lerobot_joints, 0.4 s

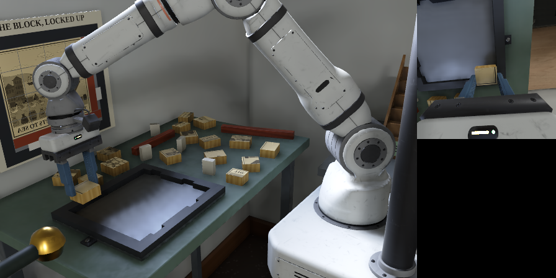R joints -42 34 85 3 66 -143, 485 395 73, -9 -1 -100, -7 100 -1, 47. Torso joints 359. Base. Camera -201 803 461, 60 -71 -37, -78 -63 -4
{"j1.pos": -41.8, "j2.pos": 33.9, "j3.pos": 84.9, "j4.pos": 3.1, "j5.pos": 65.5, "j6.pos": -143.3, "grip.pos": 43, "t1.pos": 359.2, "forward.pos": 0.0, "left.pos": 0.0, "turn_left.pos": 0.0}

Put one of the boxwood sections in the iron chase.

{"j1.pos": -41.9, "j2.pos": 34.5, "j3.pos": 85.4, "j4.pos": 3.5, "j5.pos": 64.3, "j6.pos": -144.6, "grip.pos": 34, "t1.pos": 359.2, "forward.pos": 0.2, "left.pos": 0.0, "turn_left.pos": 0.0}
